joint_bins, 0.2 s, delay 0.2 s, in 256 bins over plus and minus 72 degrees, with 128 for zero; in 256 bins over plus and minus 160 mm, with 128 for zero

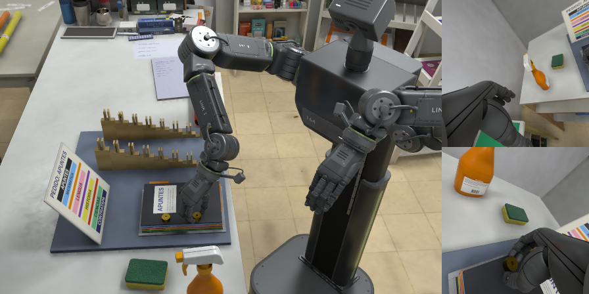R joints 114 23 -127 104 65 -56 94, 557 -69 62, -2 -1 -100, 100 -2 -2, 23, tips 12 20 104, 20 56 104, 5 56 104, -8 34 48, -18 34 43. L joints -10 130 37 121 106 -63 55, 444 222 306, 0 0 -100, -100 0 0, 81, tips 13 10 103, 18 -89 104, 3 -90 105, -11 -90 102, -24 -88 86. Torso joints 804. Base. Camera 1038 564 990, -50 -56 -66, -75 66 1

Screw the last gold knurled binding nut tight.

116 135 143 117 167 128 54 84 128 128 128 128 128 128 128 128 128 128 128 129 128 128 129 128 128 128 128 128 128 128 255 128 128 128 128 128 128 128 128 128 128 128 128 128 128 128 127 128 128 128
